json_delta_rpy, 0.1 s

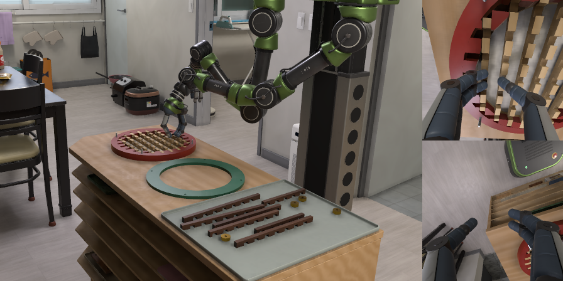R 219 -521 968, 0 0 -100, 27 96 0, 54, tips 0 -36 145, 12 35 147, -12 35 147. L 447 -337 880, 0 0 -100, 100 -2 0, 16, tips 0 17 145, 12 -16 146, -12 -16 146. Base. Camera 1505 1356 1527, -56 -76 -32, -81 59 3

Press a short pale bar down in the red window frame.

{"right": {"position": {"x": -0.3, "y": 0.2, "z": 0.2}, "grip": 0.42}, "left": {"position": {"x": 0.0, "y": -0.4, "z": -0.3}}}
